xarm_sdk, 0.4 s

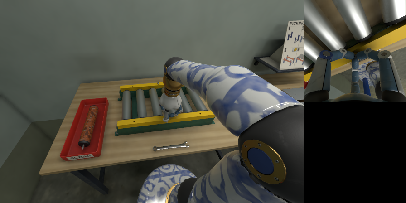R 370 13 99, 0 0 -100, -87 -49 0, 8, tips 0 -11 132, 10 7 132, -10 6 132. Base. Camera 21 139 555, 71 -10 -70, -14 -99 0
arm.set_servo_cartesian([369.7, 13.0, 98.7, 179.9, 0.1, -60.4])
arm.set_gripper_position(45)
arm.move_thumb(0.0, -11.5, 131.8)
arm.move_index(10.1, 6.6, 132.0)
arm.move_middle(-10.3, 5.8, 132.0)
base.move(0.0, 0.0, 0.0)

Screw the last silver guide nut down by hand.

arm.set_servo_cartesian([369.6, 13.1, 98.2, 179.7, 0.3, -47.4])
arm.set_gripper_position(85)
arm.move_thumb(0.0, -14.7, 131.7)
arm.move_index(13.5, 8.8, 131.8)
arm.move_middle(-13.7, 7.8, 131.8)
base.move(0.0, -0.1, 0.0)
